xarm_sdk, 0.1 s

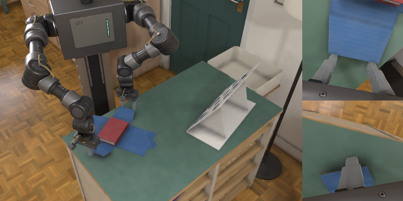R 617 -171 810, -1 0 -100, -69 -72 0, 0. L 376 92 807, 1 -1 -100, -69 -72 0, 56. Base. Camera 1565 -201 1972, -69 25 -68, 35 94 -1
right.set_servo_cartesian([616.6, -170.9, 809.5, 179.9, 0.4, -43.9])
right.set_gripper_position(0)
left.set_servo_cartesian([375.8, 91.6, 806.8, -179.8, -0.6, -44.0])
left.set_gripper_position(436)
base.move(0.0, 0.0, 0.0)

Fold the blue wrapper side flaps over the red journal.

right.set_servo_cartesian([611.0, -163.6, 822.2, 180.1, 7.8, -43.8])
left.set_servo_cartesian([382.0, 85.2, 821.6, -180.0, -8.0, -43.5])
